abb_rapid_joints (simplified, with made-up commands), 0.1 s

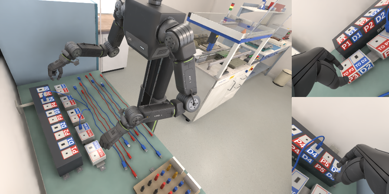R joints -2 22 -8 115 10 -63 19, 490 -235 160, 16 2 -99, 99 -1 16, 5, tips 13 27 104, 13 52 105, 6 36 62, -8 33 56, -18 33 50. L joints -17 27 -6 112 13 -47 20, 420 257 86, 12 -6 -99, -99 0 -12, 9, tips 13 -24 104, 13 -55 105, 6 -36 62, -8 -34 56, -18 -32 50. Torso joints 933. Base. Camera 611 612 743, -56 -53 -64, -77 61 18
T_ROB_R: MoveAbsJ [-2.3,22.1,-8.0,114.6,10.0,-63.1,18.6], v10, fine, tool0;
T_ROB_R: g_MoveTo 5.1;
T_ROB_R: Set_thumb [13.0,26.6,104.2];
T_ROB_R: Set_index [13.1,52.4,105.2];
T_ROB_R: Set_middle [5.5,36.3,62.0];
T_ROB_R: Set_ring [-8.2,33.5,55.5];
T_ROB_R: Set_little [-18.2,32.7,50.1];
T_ROB_L: MoveAbsJ [-17.2,27.1,-6.3,112.5,13.0,-47.3,20.4], v10, fine, tool0;
T_ROB_L: g_MoveTo 9.2;
T_ROB_L: Set_thumb [13.1,-23.7,104.2];
T_ROB_L: Set_index [12.9,-54.8,104.7];
T_ROB_L: Set_middle [5.5,-36.3,61.9];
T_ROB_L: Set_ring [-7.9,-33.7,55.7];
T_ROB_L: Set_little [-17.9,-32.4,49.9];
Set_torso [933.2];
Set_base [0.0,0.0,0.0];

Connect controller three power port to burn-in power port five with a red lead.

T_ROB_R: MoveAbsJ [-9.0,20.2,-12.4,119.0,-8.0,-64.7,19.9], v300, fine, tool0;
T_ROB_R: g_MoveTo 5.3;
T_ROB_R: Set_thumb [13.4,27.0,104.2];
T_ROB_R: Set_index [13.1,52.3,105.1];
T_ROB_R: Set_middle [5.5,36.4,61.9];
T_ROB_R: Set_ring [-8.2,33.5,55.0];
T_ROB_R: Set_little [-18.1,32.7,49.8];
T_ROB_L: MoveAbsJ [-21.3,25.2,-4.7,112.6,-1.5,-46.7,19.6], v200, fine, tool0;
T_ROB_L: g_MoveTo 8.9;
T_ROB_L: Set_thumb [13.4,-23.6,104.2];
T_ROB_L: Set_index [13.5,-54.4,104.7];
T_ROB_L: Set_middle [5.2,-36.5,61.7];
T_ROB_L: Set_little [-17.7,-32.4,49.3];
